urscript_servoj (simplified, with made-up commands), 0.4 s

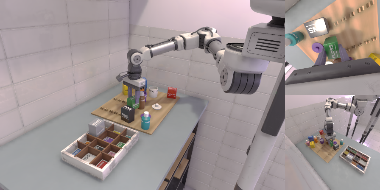R joints 55 102 -102 113 97 -75 -29, 697 -4 92, 0 -1 -100, 100 -9 0, 38. Torso joints 657. Base. Camera 140 711 562, 52 -74 -44, -80 -60 6
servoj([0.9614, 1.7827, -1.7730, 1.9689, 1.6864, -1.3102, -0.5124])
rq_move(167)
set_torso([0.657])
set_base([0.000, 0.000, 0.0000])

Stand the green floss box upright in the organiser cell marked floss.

servoj([0.9338, 1.8899, -1.6163, 2.0320, 1.8363, -1.4003, -0.4693])
rq_move(190)
set_torso([0.658])
